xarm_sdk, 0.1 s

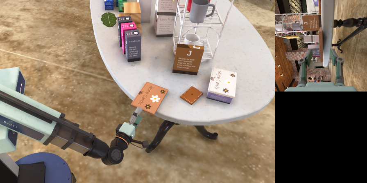R 622 3 6, 65 76 0, 0 0 -100, 55. Base. Camera 474 -583 834, 15 65 -74, 98 -22 1
arm.set_servo_cartesian([622.0, 3.2, 6.5, -90.0, 0.2, -40.3])
arm.set_gripper_position(490)
base.move(0.0, 0.0, 0.0)

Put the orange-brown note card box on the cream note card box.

arm.set_servo_cartesian([627.4, 9.2, 6.4, -90.1, 0.2, -40.2])
base.move(-0.1, 0.1, 0.0)
